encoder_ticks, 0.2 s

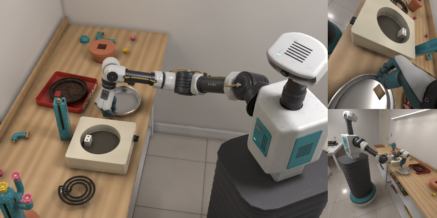R joints 28 54 70 64 -93 -56, 422 -579 31, -22 -21 -95, 70 64 -31, 0, tips 15 39 123, 24 51 125, 5 51 124, -10 40 59, -21 41 54. Torso joints 341. Base. Camera 709 669 1282, -28 -66 -70, -93 37 3
2366,2659,2850,2776,994,1408,0,15,39,123,24,51,125,5,51,124,-10,40,59,-21,41,54,341,0,0,2048

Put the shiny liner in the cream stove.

2367,2659,2850,2774,993,1408,0,23,84,93,17,27,111,4,31,111,-10,41,57,-21,41,52,341,0,0,2048
